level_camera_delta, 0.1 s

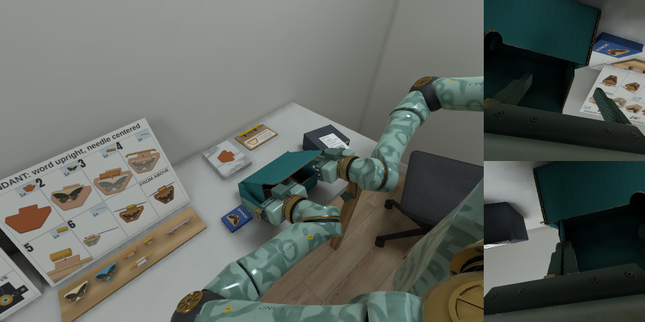R 157 522 533, -57 37 73, -79 0 -61, 2. L 5 524 419, -55 38 75, -80 3 -60, 110. Base. Camera 1430, -7 69 72, 100 10 0

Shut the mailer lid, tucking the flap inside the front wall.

R500502500499500499498 L499499500501500500500 B500500500
